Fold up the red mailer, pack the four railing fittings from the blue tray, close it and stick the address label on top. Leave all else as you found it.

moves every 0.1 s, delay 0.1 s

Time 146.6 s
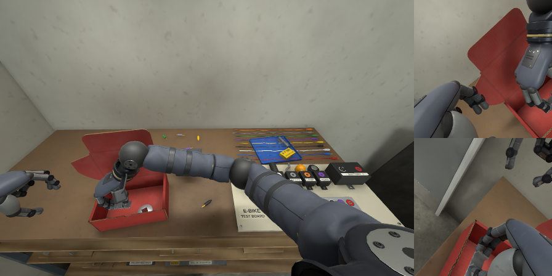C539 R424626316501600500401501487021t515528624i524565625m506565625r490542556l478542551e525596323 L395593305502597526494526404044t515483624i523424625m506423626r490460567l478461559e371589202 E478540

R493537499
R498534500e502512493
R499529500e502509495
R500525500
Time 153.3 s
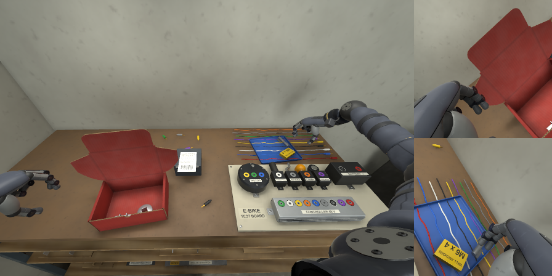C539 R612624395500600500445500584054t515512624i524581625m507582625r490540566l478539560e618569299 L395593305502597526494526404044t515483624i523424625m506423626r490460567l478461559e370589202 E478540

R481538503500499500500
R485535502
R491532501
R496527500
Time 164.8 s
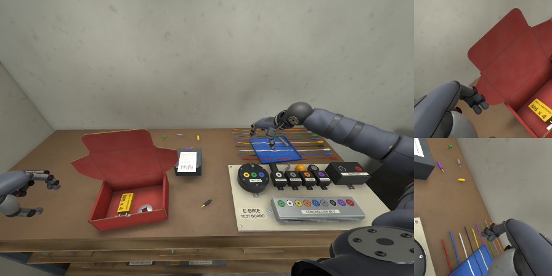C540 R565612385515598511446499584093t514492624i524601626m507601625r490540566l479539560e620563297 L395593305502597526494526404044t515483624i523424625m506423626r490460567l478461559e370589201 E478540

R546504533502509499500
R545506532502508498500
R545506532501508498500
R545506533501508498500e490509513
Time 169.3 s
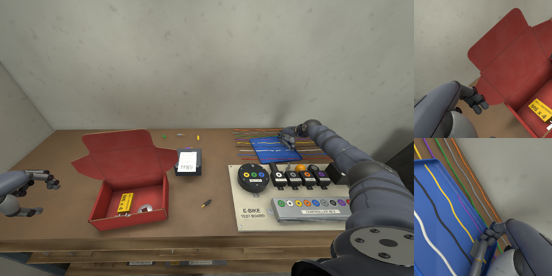C540 R611646415523597510470497595077t515500624i524592626m506591625r490540565l479539559e603584310 L395593305502597526494526404044t515483624i523424625m506423626r490460567l478461559e370589202 E478540

Rt500519500i499491500m500492499l501500497
Rr500500497l501500497
Rt501517500m500492499r500500497
Ri499490500l500500498
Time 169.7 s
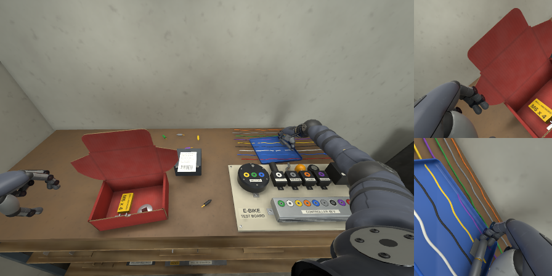C540 R611646415523597510470497595072t514503625i524592625m506587625r491540561l479539556e603584310 L395593305502597526494526404044t515483624i523424625m506423626r490460567l478461559e370589202 E478540

Rt502518500i498486500m501494500r499500497l500500498
R499491499499500500500
R498474498t502519499i498485500m501497500r500501497l500501498
R494460495500498500500e517479492
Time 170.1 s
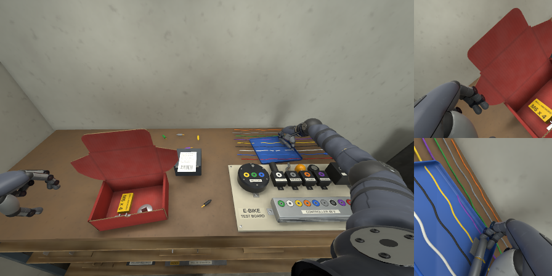C540 R610642414523597509470498595070t515503625i525592625m506584625r490540559l479540553e605581309 L395593305502597526494526404044t515483624i523424625m506423626r490460567l478461559e370589201 E478540

R486455489500496500500
R477457485500494500500t502518500r499501499l500501499
R470460483500492500500
R462467485500490501500
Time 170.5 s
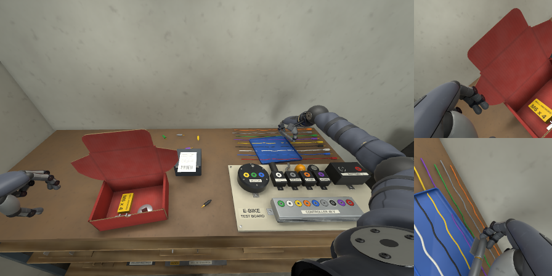C539 R601624409522597511462498592069t515503624i525593625m506584625r490541557l478541552e614572304 L395593305502597526494526404044t515483624i523424625m506423626r490460567l478461559e370589201 E478540

R454475490500488501500i497484500m501499500r500501499l500501499
R448481496500487501500
R445485500499486500500
R444489501499486500500
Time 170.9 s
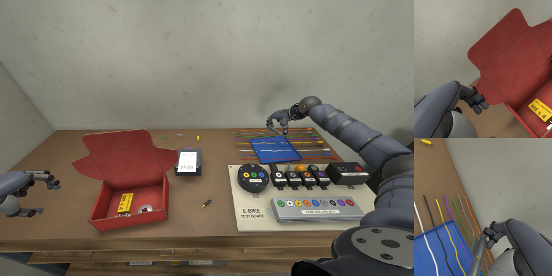C540 R580615407519597515445498584070t515503625i524593625m506584625r490542556l478542551e612572306 L395593305502597526494526404044t515483624i523424625m506423626r490460567l478461559e370589201 E478540

R444490501500487500500
R444492499500488500500
R443495497500488501500
R443498496500489501500e479507517
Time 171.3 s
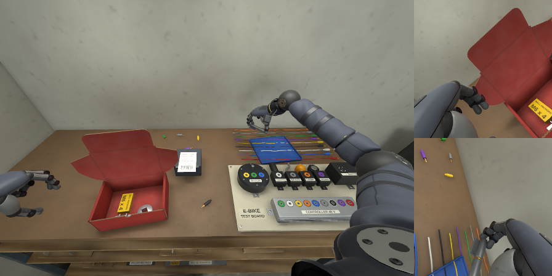C540 R556612407516597518431498572070t515504625i524593625m506584625r490542556l478542551e603577313 L395593305501597526494526404044t515483624i523424625m506423626r490460567l478461559e370589201 E478540

R443499496500490500500
R443499496500491500500
R443500496500491501500
R445500494501490501500
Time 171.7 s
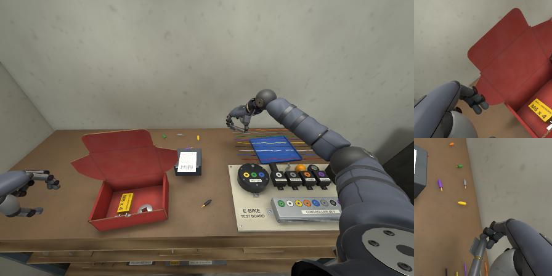C540 R531612405513597520421498561070t515504625i524593625m506584625r490542556l478542551e592580321 L395593305502597526494526404044t515483624i523424625m506423626r490460567l478461559e370589201 E478540

R448500490501490500500
R456500480500491500500
R466501466500493500500
R475501454500493500500
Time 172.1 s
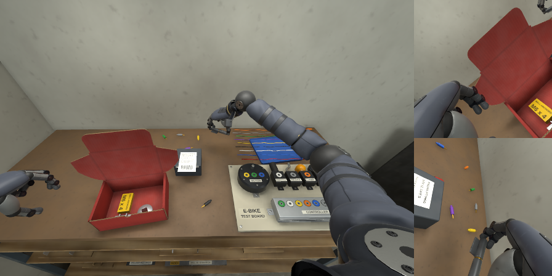C540 R511612397511597522414498550069t515504625i524593625m506584625r490542556l478542551e585583324 L395593305502597526494526404044t515483624i523424625m506423626r490460567l478461559e370589201 E478540

R481501448500493500500
R483502446500494501500e514502491
R483503446499494501500
R482503445499493500500
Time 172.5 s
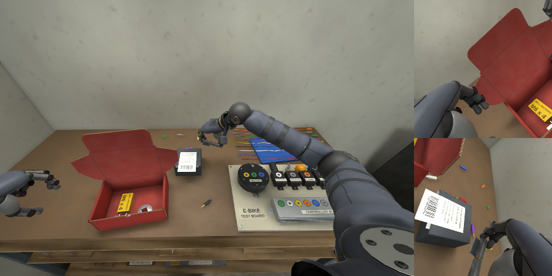C540 R503613374508597523409497542069t515504625i524593625m506584625r490542556l478542551e591585320 L395593305502597526494526404044t515483624i523424625m506423626r490460567l478461559e370589202 E478540

R482503445499494500500
R482502446500494500500
R482502446500493500500
R481502447499493500500
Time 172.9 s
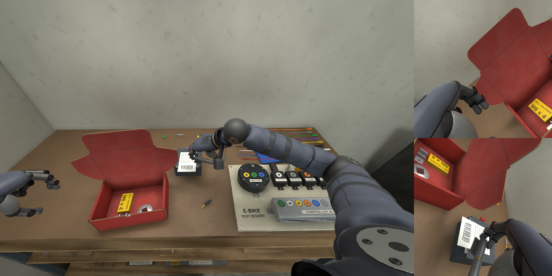C540 R495614351506597524405497533069t515504625i524593625m506584625r490542556l478542551e591588318 L395593305502597526494526404044t515483624i523424625m506423626r490460567l478461559e370589202 E478540

R480503448499494500500
R475503456500493500500
R466503469500491500500
R456504484499489500500
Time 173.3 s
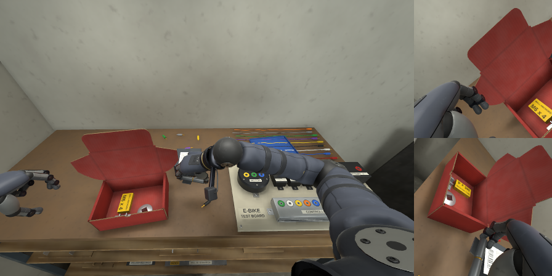C539 R483616332503597525402497522070t515504625i524593625m506584625r490542556l478542551e581594321 L395593305501597526494526404044t515483624i523424625m506423626r490460567l478461559e370589202 E478540

R449505495499488500500
R445505501500488500500t502518500i496483500m502499500r500501500
R444504503500488500500
R445504503500487500500
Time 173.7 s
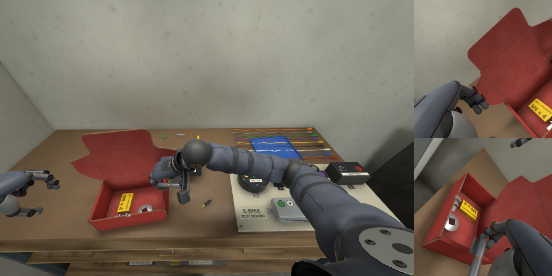C540 R460618332499597524400498504070t516503625i524593625m506584625r490543556l478542551e560597326 L395593305501597526494526404044t515483624i523424625m506423626r490460567l478461559e370589201 E478540

R446506503500488501500
R455512504500490501500
R469522506500493501500
R485531506500496501500
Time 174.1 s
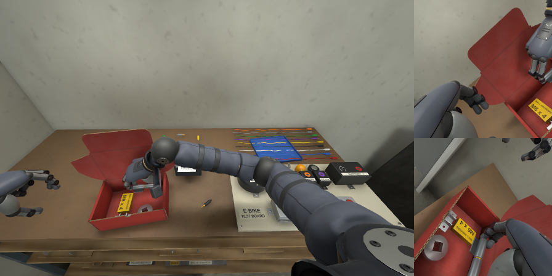C540 R441624333496597524401499489070t516503625i523593625m506584625r490543556l478542551e544597326 L395593305502597526494526404044t515483624i523424625m506423626r490460567l478461559e371589202 E478540

R497537506500498501500
R503537505
R503532503
R501527501
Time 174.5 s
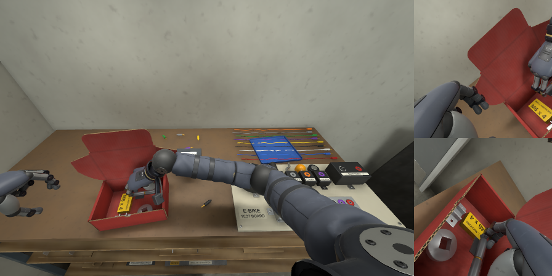C540 R440639335495597523401498487070t516503625i523593625m506584625r490543556l478542551e544603322 L395593305502597526494526404044t515483624i523424625m506423626r490460567l478461559e370589201 E478540

R501524501
R501518500
hold
hold
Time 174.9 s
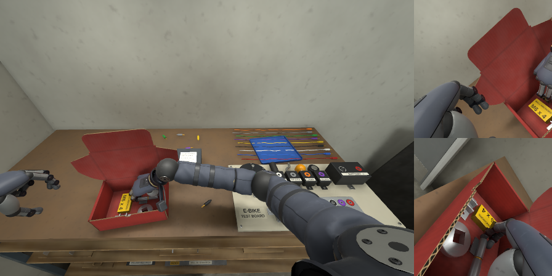C540 R440646335495597524401498487070t516503625i523593625m506584625r490543556l478542551e545606320 L395593305502597526494526404044t515483624i523424625m506423626r490460567l478461559e370589202 E478540

Rt500518499i498484500
R500501500
Rt500509500i499492500m501500500
Rt501500500i499500500m500499500
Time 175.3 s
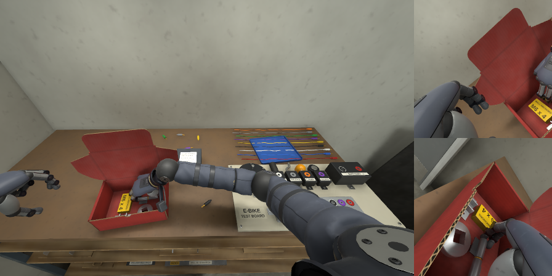C539 R440646336495597524401498488070t515503624i523593625m506584625r490543556l478542551e545606320 L395593305502597526494526404044t515483624i523424625m506423626r490460567l478461559e370589202 E478540

Rt501499500i500502500m500502500
Rt501497500i500503500m500503500
Rt500496500i500503500m500505500
Rt500492500i500507500m500513500r500499502l500499501
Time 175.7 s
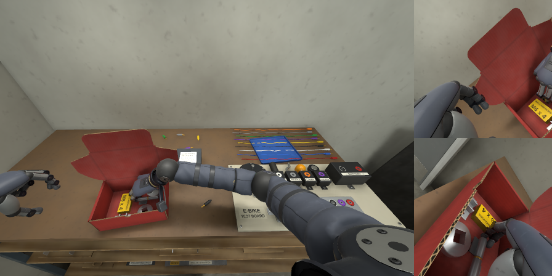C540 R440646335495597523401498488076t516500624i523596625m506587625r490543556l478542551e545606320 L395593305502597526494526404044t515483624i523424625m506423626r490460567l478461559e370589202 E478540

Rt500491500i500503501m500512501r500498504l500500503
Rm500509500r500499503l500499503
Rt500501500r500499506l501498506
hold
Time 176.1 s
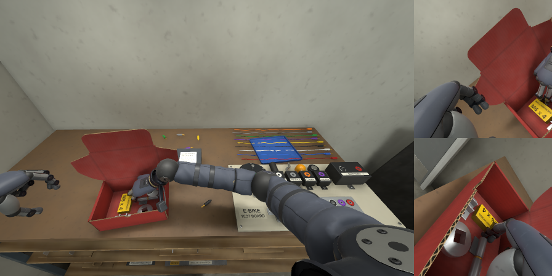C540 R440647335495597523401498487092t516492624i523600626m506599625r490541561l478540555e545606320 L395593305502597526494526404044t515483624i523424625m506423626r490460567l478461559e370589202 E478540

R500489500r500499505l500500503e500493505
R500470499r500500502l500500502
R499455498r500500502
R497450495
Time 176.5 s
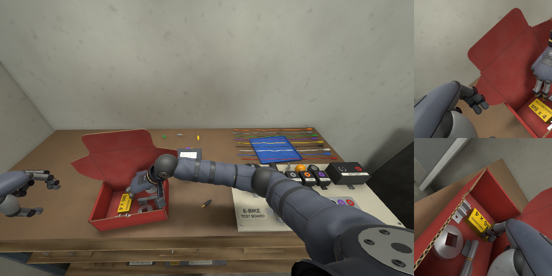C540 R440636335495597524401498488089t516495624i523599626m506599625r490540565l478539559e544601324 L395593305502597526494526404044t515483624i523424625m506423626r490460567l478461559e370589201 E478540

R500456494498503501500t499508500i500493500m500491500
R507467494495507503500t499512500i500489500m500488500
R516479496493510505500t500511500i500490499m500488500
R522488497491512506500t500511499i501491499m500488500
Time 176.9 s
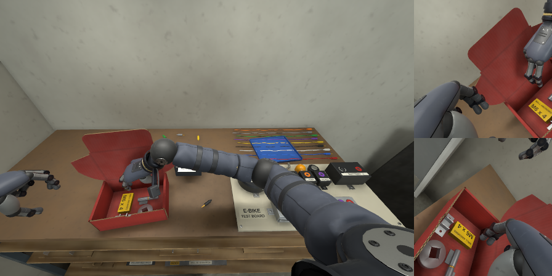C539 R443621332492598518400493497068t515505625i523589626m506588625r490540566l478539559e547598326 L395593305502597526494526404044t515483624i523424625m506423626r490460567l478461559e370589202 E478540

R525493498490514507500t500511500i501489500m500488500
R525495497490514507500t500501500i500498500m500499500
R524495497490514507500t500507500i499496500m500497500r500500499l501500499
R525495497489514507500t500503500i500495500m500497500r500499500l501500500
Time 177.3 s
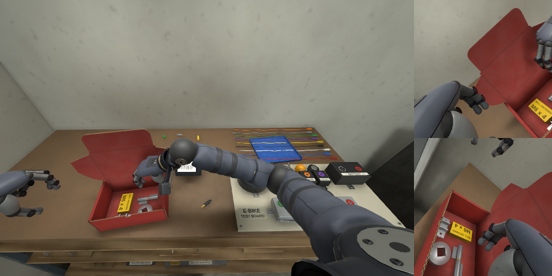C540 R453618331484599506403483519053t515513624i524582625m506581625r490540566l478539559e559603322 L395593305502597526494526404044t515483624i523424625m506423626r490460567l478461559e370589201 E478540

R525496498489514507500i500495500r500500501
R525496498490514507500t500502500i500499500m500499500r500500501
R523495499490514507500t501510499i500496500m500496499r500501498l500500499
R521495502490514507500t500502500i500498500m500499500r500500499l500499500
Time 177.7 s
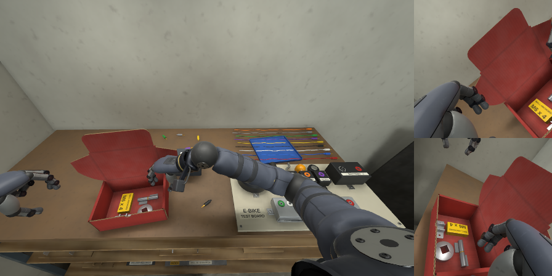C540 R463616329473596495412478542043t515519624i524577625m506576625r490540566l479539559e571606316 L395593305502597526494526404044t515483624i523424625m506423626r490460567l478461559e370589201 E478540

R519495506490514507500t500498500i500499500m500501500l500500501 L499504502500500496500
R517495508490514507500r500500501l500500501 L499510505499499488500
R516495510489514507500m500501500 L499515508498499483500
R515495510489514507500t500499500 L499517509498499482500
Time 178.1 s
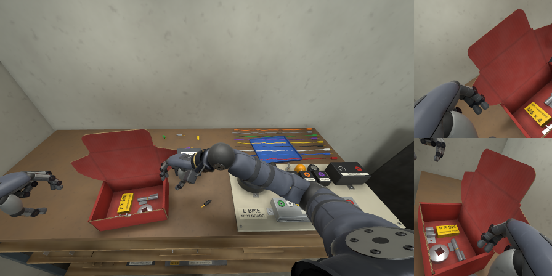C539 R470613332461591488426477563044t515517624i524576625m506577625r490540566l479539560e580608310 L395597307516596524499525403044t515483624i523424625m506423626r490460567l478461559e372592202 E478540

R515495510490514508500 L499517508498499481500
R516495509490514508500 L499517508498499481500
R516495509490514507500 L499517508498499481500
R516495510490514507500 L499518508498499481500
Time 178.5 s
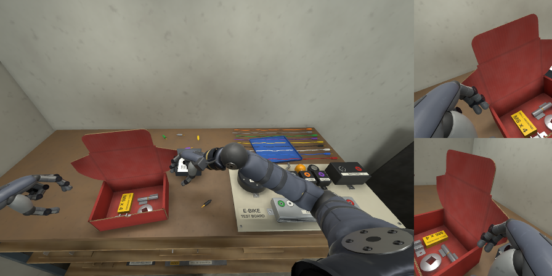C539 R477611336448584484444480580044t515517624i524576625m506576625r490540566l479539560e586610304 L396604311542588522507521402044t515483624i523424625m506423626r490460567l478461559e375599204 E478540

R515495509490514507500 L499518508498499482500
R515495509490514507500 L499517508498499482500
R516495509490514507500 L500517508498499481500
R516495509490514507500 L500518508498499482500
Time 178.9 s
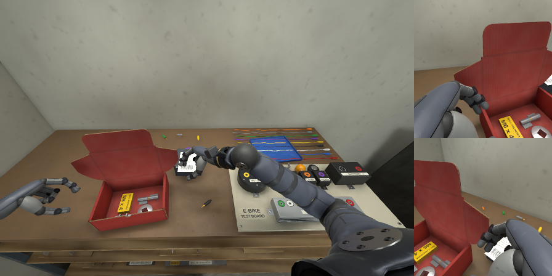C540 R483608340436575484464488592044t515517624i524576625m506576625r490540566l479539560e591611298 L397611314565574520513515402044t515483624i523424625m506423626r490460567l478461559e380606207 E478540

R514496511490513507500 L505522508498499485500
R510497514491512506500 L513527507498499489500
R503499523493510505500 L516529506499499493500
R493501537496506503500 L512526503
